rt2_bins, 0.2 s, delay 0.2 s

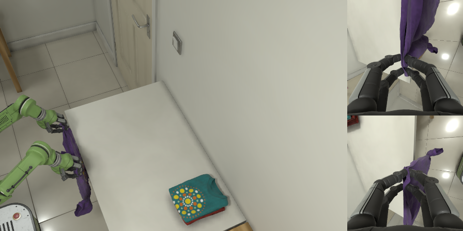R 544 -127 155, 47 0 -88, -88 0 -47, 0, tips 20 -1 145, 18 11 150, -18 6 148, -18 -9 148. L 544 128 155, 47 0 -88, -88 0 -47, 0, tips 18 2 147, 18 -14 146, -18 -8 148, -18 7 148. Base. Camera 513 -1028 1658, 29 53 -79, 90 -43 5

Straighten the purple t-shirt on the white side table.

0 128 128 128 128 128 128 255 128 128 128 128 128 128 128 128 128 128 128 128 128 128 128 128 128 128 255 128 128 128 128 128 128 128 128 128 128 128 128 130 128 128
